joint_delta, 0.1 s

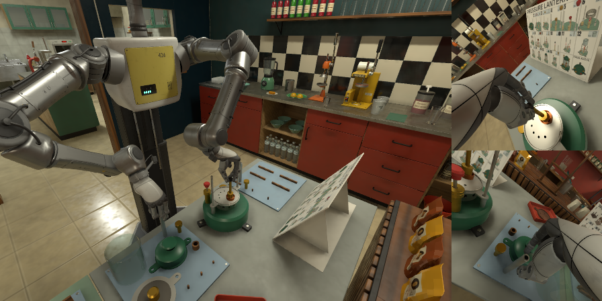R joints 59 62 -126 129 -13 -69 128, 423 -243 121, 1 0 -100, 100 0 1, 15, tips 15 28 134, 17 73 135, 7 47 80, -11 43 71. L joints 100 9 -119 76 -85 81 -23, 543 0 209, 0 1 -100, -28 -96 -1, 4, tips 17 -41 133, 26 -64 136, 6 -58 134, -11 -47 60. Torso joints 888. Base. Camera 980 -506 700, -59 65 -48, 74 67 0

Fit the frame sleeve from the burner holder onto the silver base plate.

R500500500500500500500499t500502500i500500500m499500500r500500500 L499501501499501500500496t497484494i497513495m500501499r500500500 B500500500
